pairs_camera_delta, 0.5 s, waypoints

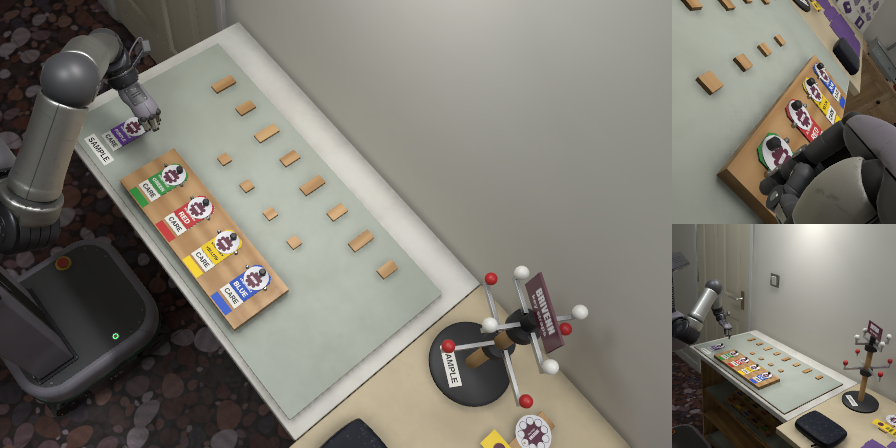R -409 -225 1394, -4 45 89, 64 70 -32, 0, tips 18 37 67, 15 41 105, 5 37 62, -9 34 56. Base. Camera 1314, 11 -41 -90

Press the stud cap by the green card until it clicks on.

position x=-30 y=-41 z=+16 rotation rx=+2.3 ry=-3.7 rz=+1.9 thumb thumb_x=+0 thumb_y=+0 thumb_z=+0 index index_x=+0 index_y=+0 index_z=+0 middle middle_x=+0 middle_y=+0 middle_z=+0 ring ring_x=+1 ring_y=+0 ring_z=+0
